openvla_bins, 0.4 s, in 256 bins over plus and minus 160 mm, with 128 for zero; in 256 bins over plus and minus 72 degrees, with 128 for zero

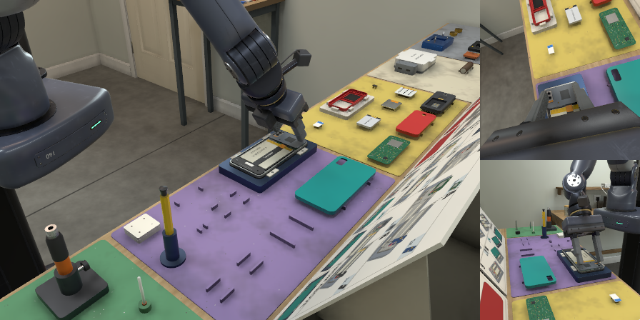R 97 -60 822, 37 45 81, 76 36 -54, 49. Base. Camera 449, -1 -83 -55

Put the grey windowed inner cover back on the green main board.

128 128 128 128 128 128 95 128 128 128
